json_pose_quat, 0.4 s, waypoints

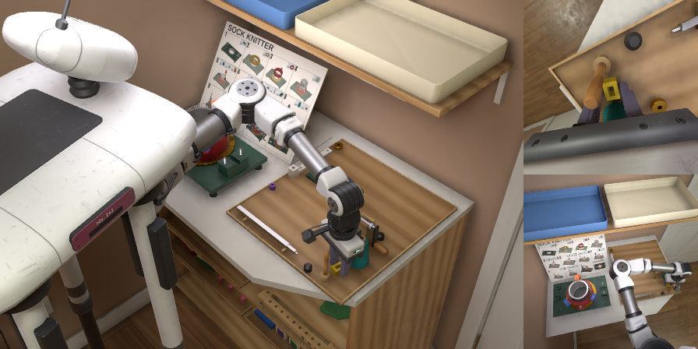R 479 -388 29, 1 0 -100, 45 89 0, 31. Base. Camera -428 -785 1179, 62 42 -66, 55 -84 -2
{"arm": {"position": [0.479, -0.388, 0.029], "rotation": [0.003, 0.230, 0.973, 0.001], "gripper": 0.031}, "base": [0.000, 0.000, 0.000]}

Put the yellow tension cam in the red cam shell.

{"arm": {"rotation": [0.000, 0.230, 0.973, 0.001], "gripper": 0.000}}
